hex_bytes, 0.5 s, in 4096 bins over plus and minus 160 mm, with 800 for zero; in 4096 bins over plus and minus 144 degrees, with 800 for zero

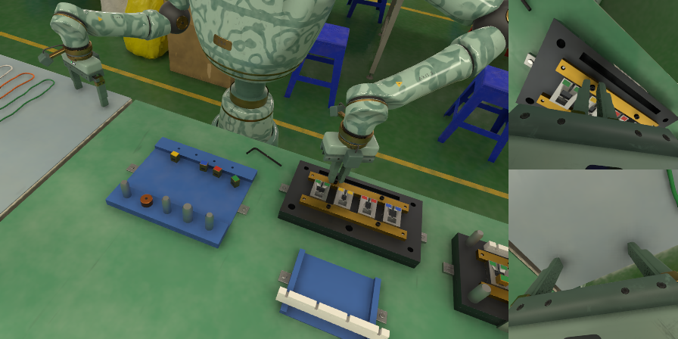R -411 630 851, 0 100 0, -80 0 60, 110. L 260 587 549, 0 100 0, 100 0 6, 13. Base. Camera 644, 8 73 68, 99 -11 0

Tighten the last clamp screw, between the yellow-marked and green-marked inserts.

80080080080080080000080880980F800800800E29800800800
